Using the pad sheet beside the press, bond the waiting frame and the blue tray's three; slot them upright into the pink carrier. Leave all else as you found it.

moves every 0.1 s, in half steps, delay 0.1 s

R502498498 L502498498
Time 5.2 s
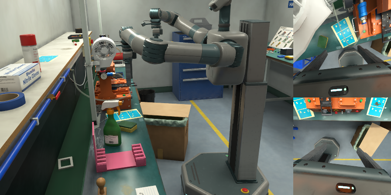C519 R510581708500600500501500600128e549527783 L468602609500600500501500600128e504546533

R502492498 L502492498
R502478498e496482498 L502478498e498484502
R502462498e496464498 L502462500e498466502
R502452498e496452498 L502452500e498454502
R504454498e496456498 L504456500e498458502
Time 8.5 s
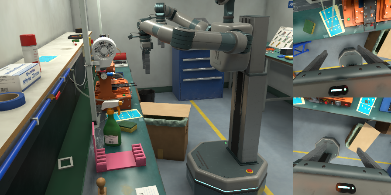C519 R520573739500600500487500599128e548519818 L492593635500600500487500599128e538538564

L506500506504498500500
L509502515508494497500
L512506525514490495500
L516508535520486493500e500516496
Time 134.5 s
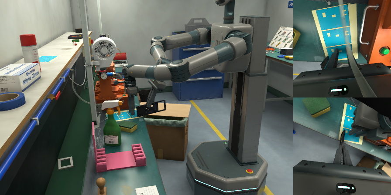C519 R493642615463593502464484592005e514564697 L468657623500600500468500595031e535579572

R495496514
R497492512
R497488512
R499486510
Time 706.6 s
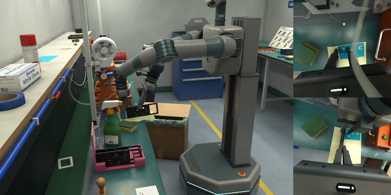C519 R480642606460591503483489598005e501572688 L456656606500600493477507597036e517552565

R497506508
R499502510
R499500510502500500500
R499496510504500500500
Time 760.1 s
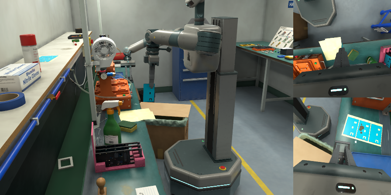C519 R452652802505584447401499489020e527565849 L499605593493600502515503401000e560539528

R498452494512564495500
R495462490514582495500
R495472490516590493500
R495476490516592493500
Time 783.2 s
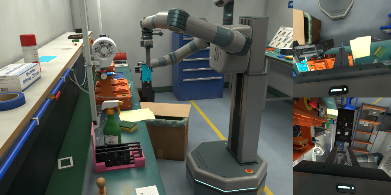C519 R491611693512496401599500512035e551610811 L495593660500600500512500401000e534518584

hold
hold
hold
hold
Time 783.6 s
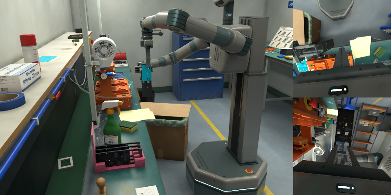C519 R491611693512497401599500512035e551610811 L495593660500600500512500401000e534518584

hold
hold
hold
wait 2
R501480490e493506488
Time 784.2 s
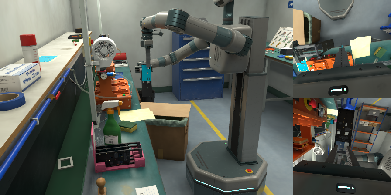C519 R491611693512497401599500512035e551610811 L495593660500600500512500401000e534518584

R501460480500498500500e489510483
R500434468e482514473
R497416462500498498500e474506472
R497404456
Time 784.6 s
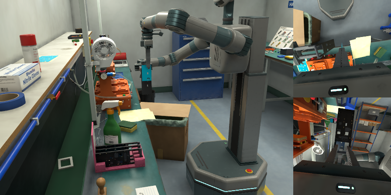C519 R491605690513497401599500513035e550611809 L495593660500600500512500401000e534518584

R497400454
R499404454
R501414452
R503434450
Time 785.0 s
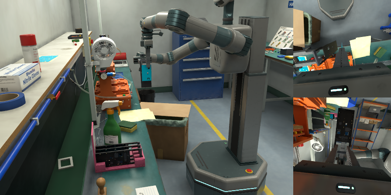C519 R490590683513496401599499513035e544608806 L495593660500600500512500401000e534518584

R504456448
R507474453
R507484461
R508490469
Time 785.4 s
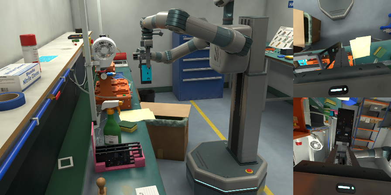C519 R490583675513496401599499513035e539605802 L495593660500600500512500401000e534518584

R504492476
R505494478
R505494478
R506494478
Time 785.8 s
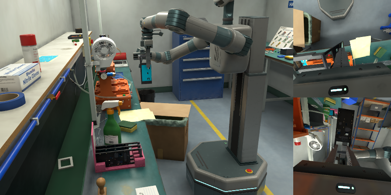C519 R491582671513496401599499513035e537605800 L495593660500600500512500401000e534518584

R505494478
R505496484
hold
hold
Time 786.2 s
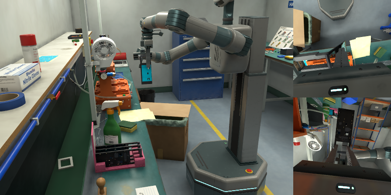C519 R491581668513496401599499513035e536605798 L495593660500600500512500401000e534518584

L502498498500500500512
L504498496
L503498492
hold
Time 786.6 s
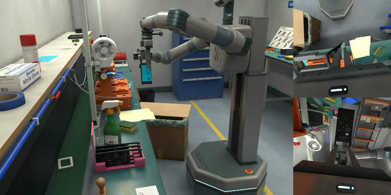C519 R491581668513496401599499513035e536605798 L495593660500600500512500401012e534518584

hold
L502492500
L502488502
L502482506
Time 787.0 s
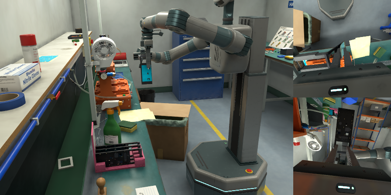C519 R491582668513496401599499513035e536605798 L495593659500600500512500401012e534518584

L502480506
L500476504
L500472504
L502470504e503484510
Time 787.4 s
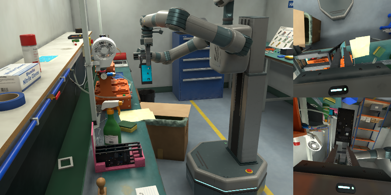C519 R491581668513496401599499513035e536605798 L495590660500600500512500401012e534517585

L502470504
L504478502
L502486500
hold
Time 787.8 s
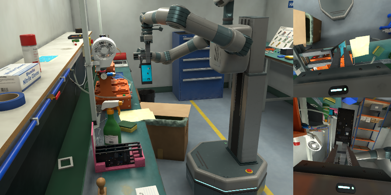C519 R491581668513496401599499513035e536605798 L495586661500600500512500401012e535514586

hold
hold
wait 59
L506496478
L509492453500498500500
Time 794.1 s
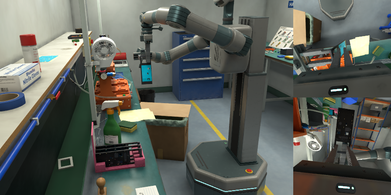C519 R491581668513496401599499513035e536605798 L495585661500600500512500401012e535514586

L512490417500492500500e529502432
R504498498 L517492391500482500497e542502413
R511500507507494508500 L518504379500454500500e550504404
R517504517513488517500 L520520378500426500500e552506408
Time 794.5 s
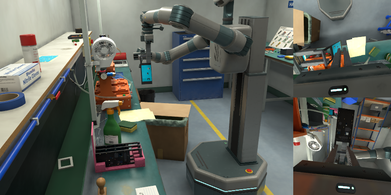C519 R491581668513496401599499513035e536605798 L496584651500600500516500401009e539514577

R524506526520484527500 L517532389500400500500e549506421
R526510532524480532500 L515540397500386500491e547506429
R530510536529478536500 L512544409502380500500e544508437
R531510538529476536500 L510546417504376500500e542510443
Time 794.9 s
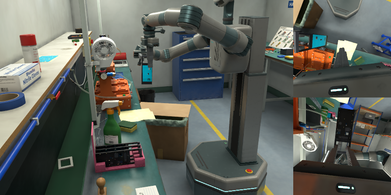C519 R494583672520507402597509521035e534600800 L499588633500600500559500419000e548514563

R531512538529476538500 L500546434510376503500e539514447
R529512538529476536500 L491546453515376507500e535516454
R527512538529478536500 L480544471519378513500e529516460
R525514536529478536500 L473544486521378517500e524514468
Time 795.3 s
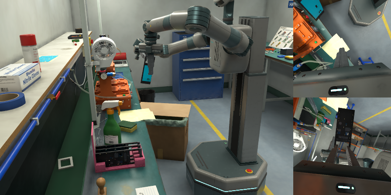C519 R499585677529527408590524536035e531591802 L499596621497600504597504475000e554516553

R522514535529478536500 L466542496525380520500e518512475
R520516531529476536500 L462542505528384522500e509512485
R518516525529478536500 L460540509528388524500
R515518521526478534500 L461538511528392522500
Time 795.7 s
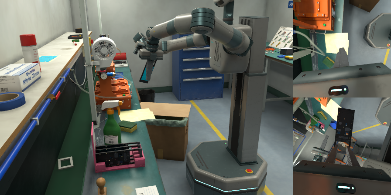C519 R502587683532547418579534551035e529583803 L493603620482598510591512541000e558517549

R513518517526480534500 L463536511526394522500e480548495
R509522515526480532500 L463536511528394524500e469584492
R507522512526478534500 L462536507526394524500e462604495
R504526506526478534500 L462534503526396524500
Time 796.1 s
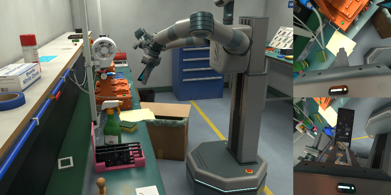C519 R504590686531564430566540564035e526577801 L487610621465593507551512585000e556523548

R502526502527478536500 L466528502524408522500
R502530500529478536500 L474522502519426519500
R500530496529476536500 L484514503513450513500
R495532492529476538500e469464454 L492508501509472507500
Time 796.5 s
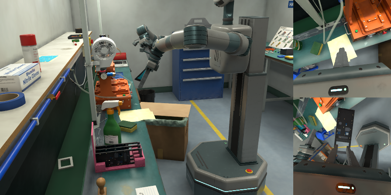C519 R504595687525579444549540577035e522572797 L481615622453588497500503600000e550535550

R493534486529476538500
R491534485529478538500
R489534483529478536500
R489534483529478536500
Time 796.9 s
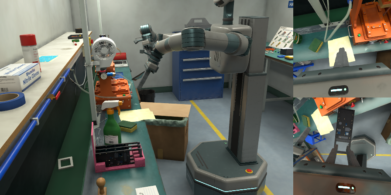C519 R503601685514591460530535589035e517567789 L480616622450587494488499599000e548537551

R485534481529478538500
R485534481529476538500
R481534479527476538500
R476534478527476536500
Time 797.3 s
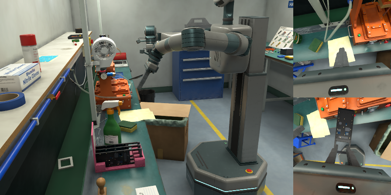C519 R501607682498597476513524596035e512563780 L480616622450587494488499599000e548537551

R468534476527478536500
R454536475527478536500
R440534472524480534500
R424532473520484527500
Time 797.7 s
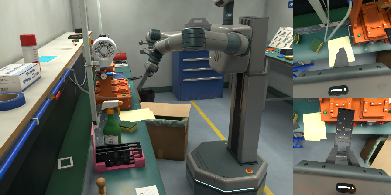C519 R496613678481598489496510599035e509561769 L480616622450587494488499599000e548537551

R412528474513490517500
R404524476e493506462
R402520479e494502466
R402518481
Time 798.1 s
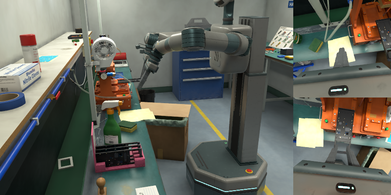C519 R482618674471596496489500599035e507561761 L480616621450587494488499599000e548537551

R409518482
R419512485
R439508490
R464504494
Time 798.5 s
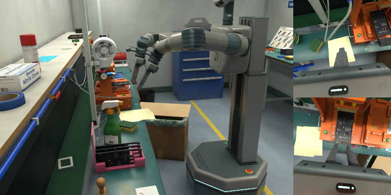C519 R467621671471596497488500599035e506562756 L480617621450587494488499599000e549537551

hold
hold
hold
hold
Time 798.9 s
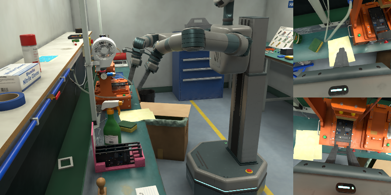C519 R462622670470595496488500599035e506562754 L480616622450587494488499599000e549537551

L502498502
hold
R504498504 L502498506
hold
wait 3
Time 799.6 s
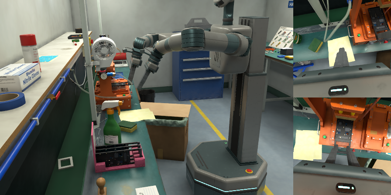C519 R463622670470595496488500599035e506562755 L480616622450587494488499599000e548537551

hold
hold
hold
hold
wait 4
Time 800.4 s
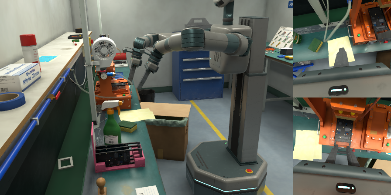C519 R463622670470595496488500599035e506562755 L480617622450587494488499599000e548537551

hold
hold
hold
hold
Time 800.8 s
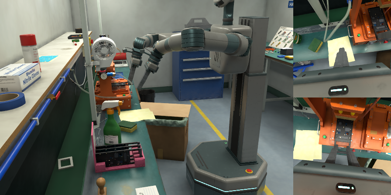C519 R463622670470595496488500599035e506562755 L480616622450587494488499599000e548537551

hold
hold
hold
hold
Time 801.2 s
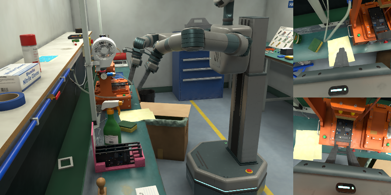C519 R463622670470595496488500599035e506562755 L480616622450587494488499599000e548537551

hold
hold
hold
R488498497
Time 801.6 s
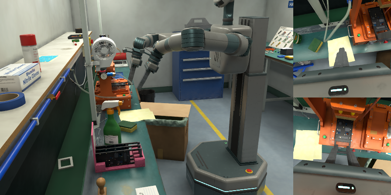C519 R463622670470595496488500599035e506562755 L480616622450587494488499599000e548537551

R472498494502500498500
R457500489502502494500
R453500489504502494500
R457504491502500494500
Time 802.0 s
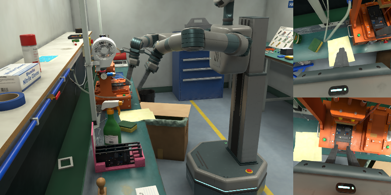C519 R458622669472596497489500599035e505562752 L480616622450587494488499599000e548537551

R466508494502500494500
R478510495
R486510497500500496500
R488506499
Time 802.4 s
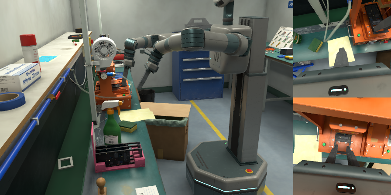C519 R453624668476597498489499599035e505563746 L480617622450587494488499599000e548537551

R490502501500500498500
hold
R496498500
R500502500500500504500
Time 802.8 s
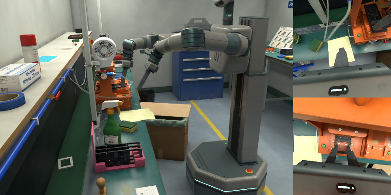C519 R451624667477597498489499599035e505563745 L480616622450587494488499599000e548537551

R500508502498500506500
R502512502499500508500
R502512502499500510500
R502512502499500508500e500504506
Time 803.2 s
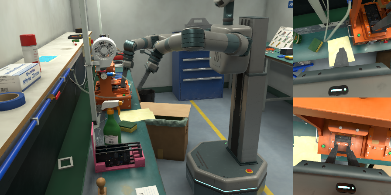C519 R451626667474597498489499599035e505564746 L480616622450587495488499599000e548537551

R502512502499500508500
hold
hold
hold
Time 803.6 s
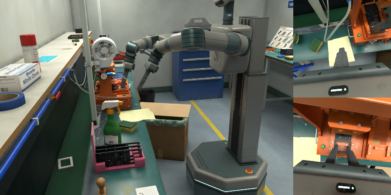C519 R451627667470595498489499599035e505564747 L480616622450587494488499599000e548537551

hold
hold
hold
hold
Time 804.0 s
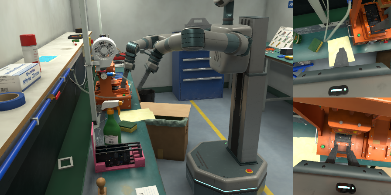C519 R451627667470595497489499599035e505564748 L480617622450587494488499599000e548537551

hold
hold
hold
hold
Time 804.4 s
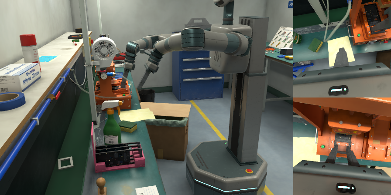C519 R451627667470595497489499599035e505564748 L480617622450587494488499599000e548537551

hold
hold
hold
hold
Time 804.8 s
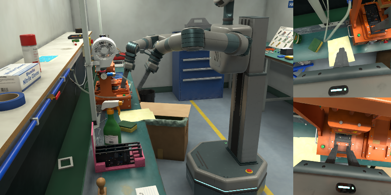C519 R451628667470595497489499599035e505564748 L480616622450587494488499599000e548537551

hold
hold
hold
hold
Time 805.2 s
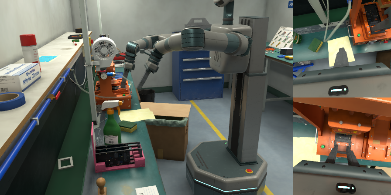C519 R451628667470595497489499599035e505564748 L480616622450587494488499599000e548537551

R502500502500500500490
R504500502500500500490
R502500504502500500495
R504498504
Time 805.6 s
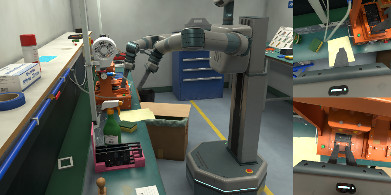C519 R451628667470595497489499599025e505565748 L480616622450587495488499599000e548537551

R504488504
R504476504
R504460502
R504452502
